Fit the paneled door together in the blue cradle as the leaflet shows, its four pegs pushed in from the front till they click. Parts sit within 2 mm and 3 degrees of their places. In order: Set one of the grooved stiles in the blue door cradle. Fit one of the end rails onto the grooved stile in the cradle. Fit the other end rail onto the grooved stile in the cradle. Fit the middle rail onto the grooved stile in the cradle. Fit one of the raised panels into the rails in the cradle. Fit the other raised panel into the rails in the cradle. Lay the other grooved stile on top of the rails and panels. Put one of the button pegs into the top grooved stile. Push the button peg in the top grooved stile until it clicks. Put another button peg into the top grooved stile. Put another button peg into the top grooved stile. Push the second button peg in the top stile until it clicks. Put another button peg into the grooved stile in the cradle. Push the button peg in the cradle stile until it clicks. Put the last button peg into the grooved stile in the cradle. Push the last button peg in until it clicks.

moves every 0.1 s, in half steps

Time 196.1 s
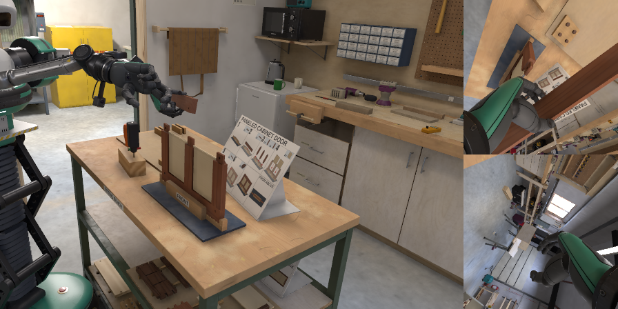C522 R459554455540528413591500542046t515516624i524577625m506577625r490540566l479539560e337557491 L460589594592517534515402510042t519492626i524434626m504435624r490460566l479461559e384563650

R500512544536506494500 L481512458523530494500
R500520544538506493500 L479518456523530494500
R499514547538504493500 L481516456523530492500
R499516547537504496500 L481518458523528492500
R497516547537506496500 L480520458525528492500
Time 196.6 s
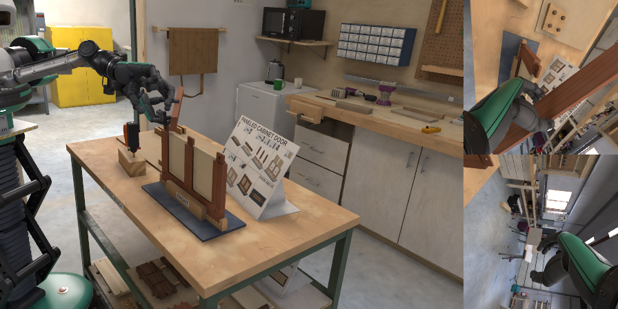C522 R459560468538555426592482534046t515516624i524577625m506577625r490540566l479539560e337558493 L455593581599506510508401485042t519492626i524434626m504435624r490460566l479461559e385564647

R496516552537508496500 L477522457525528492500
R493514555537508498500 L475526458525526492500
R494516557537506498500 L474530460524526490500
R494518557537506498500 L470536462526526489500
R494518557537508498500 L466542463526526489500
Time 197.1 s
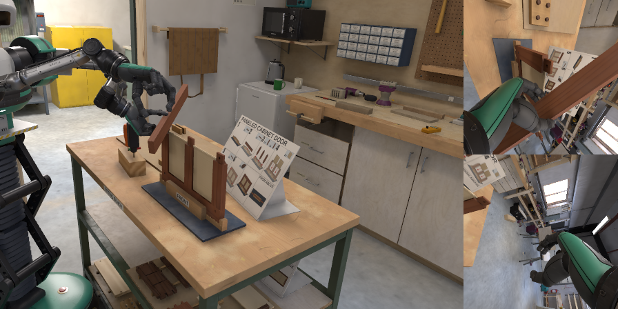C522 R458566484535576446593470519046t515516624i524577625m506577625r490540566l479539560e338561495 L448602569599498486492408462042t519492626i524434626m504435624r490460566l479461559e386566643

R494516557535508499500 L467542465526524489500
R493516559536508500500e502508506 L469538466521522489500
R491514562536508500500 L476530472518518492500e504504482
R490516563537508502500 L481524481515514493500
R489512567537508502500 L490506491507508496500
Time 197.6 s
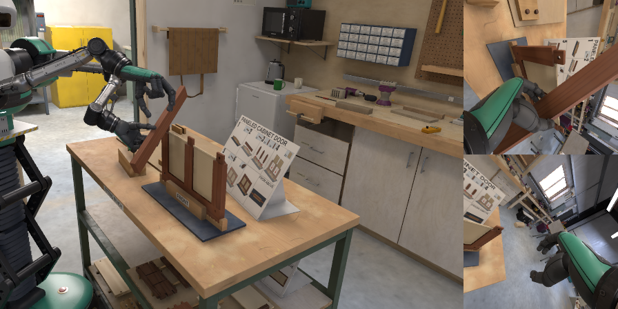C522 R455571501532591472594467501046t515516624i524577625m506577625r490540566l479539560e340564497 L442610561595493469477417450042t519492626i524434626m504435624r490460566l479461559e387568638

R487516568537510502500
R488518570537508502500
R487518568537508504500 L500498500
R486518570538510506500
R485518573536510507500
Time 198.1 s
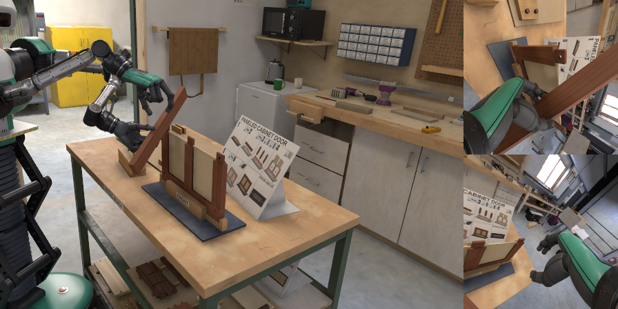C522 R452576521527596502595474482046t515516624i524577625m506577625r490540566l479539560e341569500 L441611561595494468477417450042t519492626i524434626m504435624r490460566l479461559e387569638

R481522576536510507500
R481522582536508507500
R480522583535508509500e502522518
R478524584535510509500e501514510
R479524581532510508500e500512506
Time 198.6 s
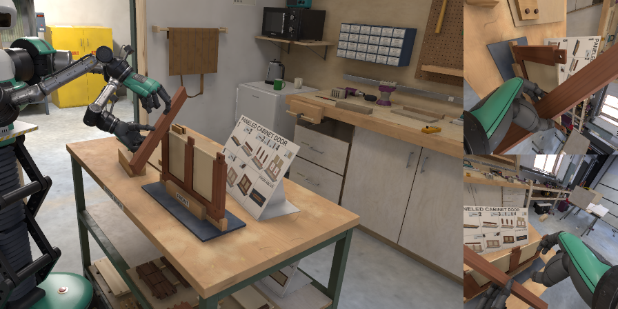C522 R447582542522593528594487469046t515516624i524577625m506577625r490540566l479539560e341575505 L441611561595494468478416450042t519492626i524434626m504435624r490460566l479461559e387569638

R482526578532508508500e500508506
R487532568526506508500e500506506
R493534555519504506500e499502503
R498532539511502502500e500500500
R502524525e501492497
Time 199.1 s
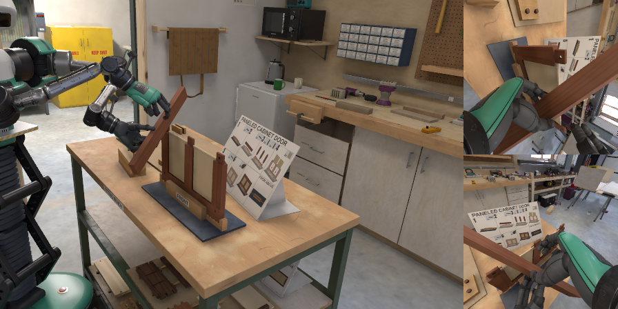C522 R444590559519587546593500462046t515516624i524577625m506577625r490540566l479539560e342576506 L441611561595494468478416450042t519492626i524434626m504435624r490460566l479461559e387569638

R501514510502500499500e501494497
hold
hold
hold
R496510506498498501500
R493522511496496501500
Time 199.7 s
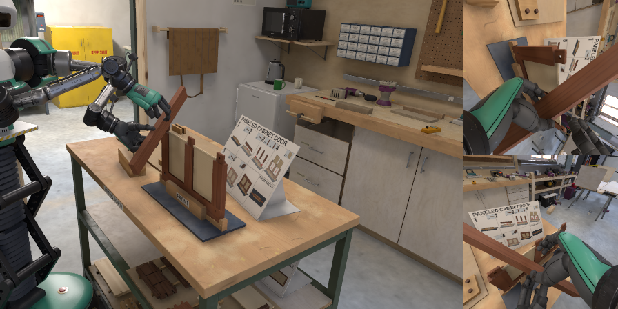C522 R444592561519587546593500462046t515516624i524577625m506577625r490540566l479539560e342576506 L441611561595494468477416450042t519492626i524434626m504435624r490460566l479461559e387569638

R497530516
R501534516498498501500e502502506
R503532516e501496504
R502522512e501496502
R501512508
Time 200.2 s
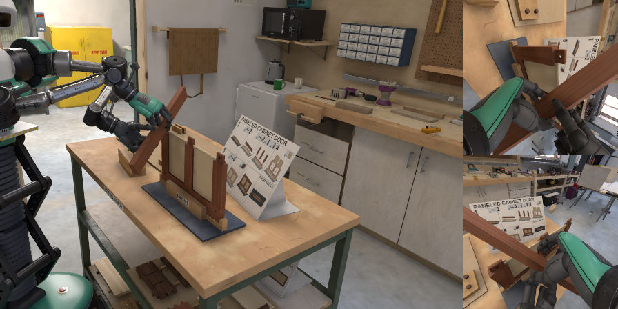C522 R444601564517588545593500464046t515516624i524577625m506577625r490540566l479539560e342577507 L442610561595494468478416450042t519492626i524434626m504435624r490460566l479461559e387569638

hold
hold
hold
Rt502516500i498493501m497490501
Rt503525498i498486498m498485496
Rt505536489i499484497m499484495
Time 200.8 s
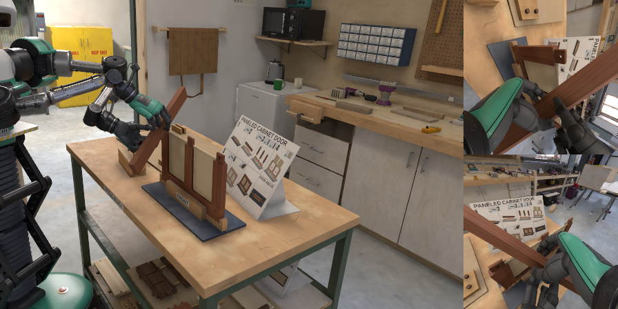C522 R444601565517588545593500464025t517529624i522570625m504569625r490540566l479539560e342577507 L441611561595494468478416450042t519492626i524434626m504435624r490460566l479461559e387569638

Rt506536484i500484495m500485493
Rt505535480i499485495m500486493
Rt504535479
Ri499485495
Rt503534479 L498500501
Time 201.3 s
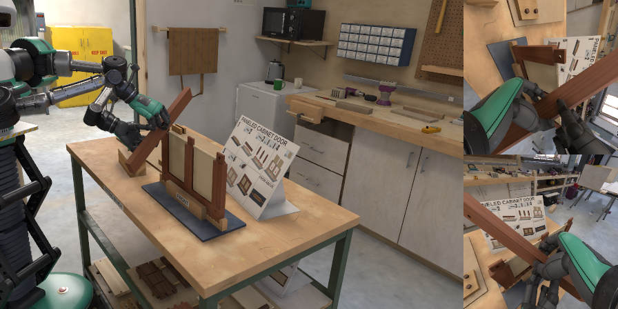C522 R444601565518588545593500464013t519537622i522566624m503565623r490540566l479539560e342577507 L442610561595494468478417450042t519492625i524434626m504436624r490460566l479461559e387569638

Ri499484494
hold
hold
Lt499480499i499508498m500509497
Lt501500500i500501500m500501500
Lt500501500i500499500m500499500
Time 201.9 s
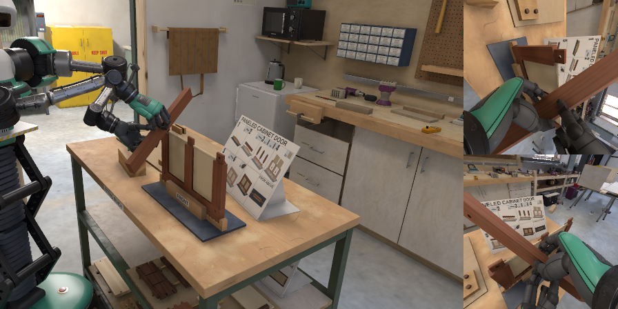C522 R444601565518588545593500464013t518538622i523567624m503565623r490540566l479539560e342577507 L442611561595494468478417450043t519493626i524434626m504436624r490460566l479461559e387569638

Lt500501500i500498500m500498500
Lt499500500i500497500m500497500
Lt500501500i500497500m500497500
Lt498508500i500488500m500485501
Lt497512499i500482499m501479501
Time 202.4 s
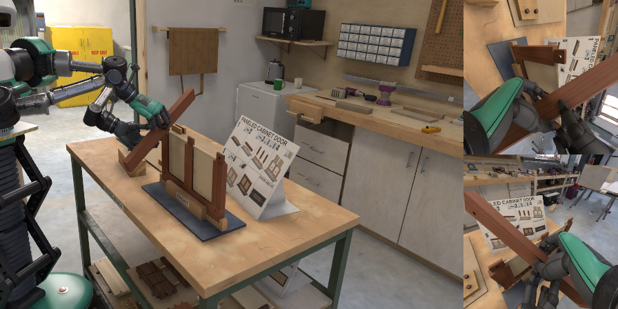C522 R445601565518588545593500464013t520539621i522568624m503565623r490540566l479539560e342577507 L441611561595494468477417450051t519497625i524430626m504432624r490460566l479461559e387569638

Lt497508499i499482499m502482501
Lt498501499i499490499
Lt499496500
Lt499496500
L492500503t500496500
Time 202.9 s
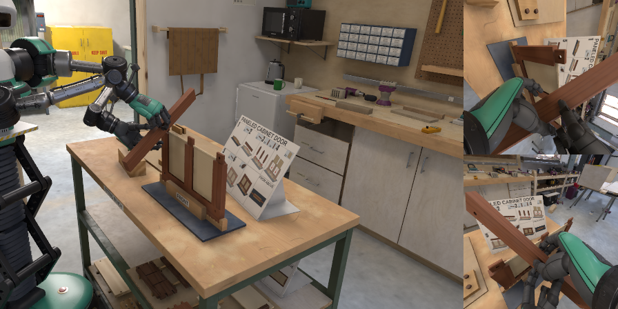C522 R444601565517588545593500464013t520539621i522568624m503565623r490540566l479539560e342577507 L442611561595494468477417450077t515504625i524411625m506411625r490460566l479461559e387569638

L479500507t500496500
L467500513t500496499
L456496519500498500500t500496499
L449488530499496503500t500497500
L451476542496494506500
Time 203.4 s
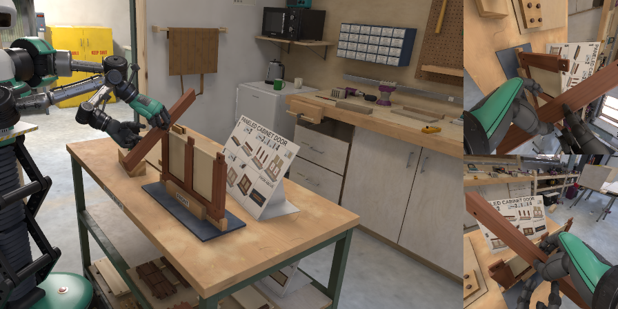C522 R445601565517588545593500464013t520539621i522568624m503565623r490540566l479539560e342577507 L432610565595495469479416450071t515497624i523411625m506411625r490460566l479461559e386569642

R491496505497498499500 L455460555492490509500
R478492510495492497500 L462448568490486514500
R461490515492486496500 L469442578489484516500
R446486521489480498500 L473442583487482519500
R438482527489476498500 L477446588486480520500
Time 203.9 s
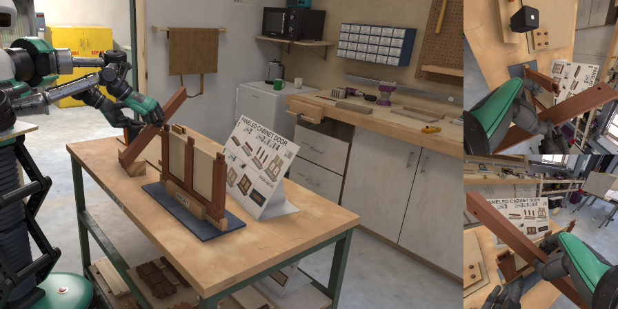C522 R437600568515590541596496473013t520539621i522568624m503565623r490540566l479539560e340578503 L422598584598505480496410456070t515496625i523411625m506411625r490460566l479461559e380564660

R437482526486476496500 L483452592486480522500
R443486524489478498500e492494475 L488458595484478522500
R454488520490482497500e494492481 L490464596485478524500
R470490512493488498500e496494489 L495470597485478524500
L500478595483476525500
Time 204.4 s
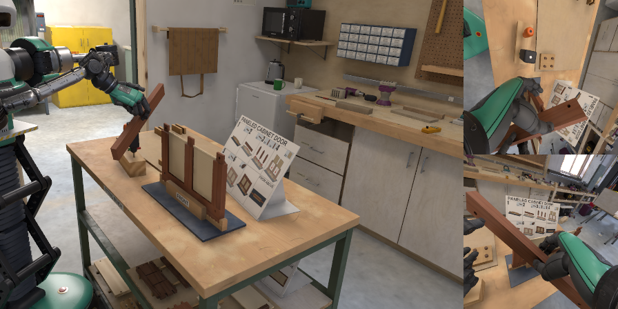C522 R424597573512593535599491490013t520539621i522568624m503565623r490540566l479539560e338578497 L419589607597522495520407469070t515496625i523411625m506411625r490460566l479461559e365560681

R498498501 L506486593483476525500
L510492592483476525500
L514498590485476524500
L518506589485478524500
L521514588485478524500
